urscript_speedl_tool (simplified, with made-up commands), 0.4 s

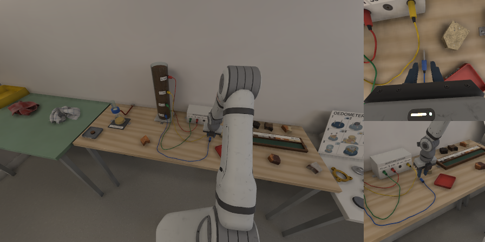R 199 706 630, 8 95 29, 96 0 -26, 30. Camera 755, 0 67 74, 100 0 0

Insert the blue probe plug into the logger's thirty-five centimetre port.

speedl(in_tool([-0.033, -0.003, 0.053, -0.03, -0.02, 0.15]), a=5)
rq_move(186)
